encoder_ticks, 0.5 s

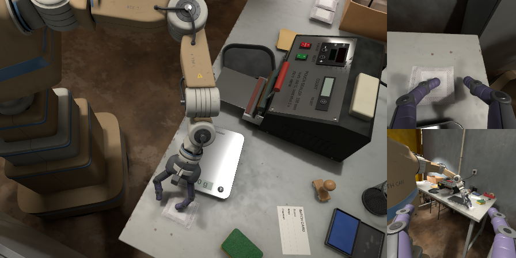R joints 37 45 -14 129 -55 31 160, 294 -82 301, -10 99 -7, 99 10 6, 126, tips 0 -74 146, 0 74 147. L joints 84 81 -104 89 -32 21 161, 441 460 28, 48 -43 -76, -57 -81 10, 40, tips 0 29 146, 0 -28 147. Torso joints 401. Camera 620 460 798, -44 13 -89, 19 98 4
2467,2565,1888,3519,1417,2396,3873,126,0,-74,146,0,74,147,3000,2972,867,3058,1685,2282,3877,40,0,29,146,0,-28,147,401

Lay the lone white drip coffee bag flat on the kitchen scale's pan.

2467,2565,1888,3519,1417,2396,3873,126,0,-74,146,0,74,147,2979,2962,862,3046,1710,2283,3875,40,0,29,146,0,-28,147,401
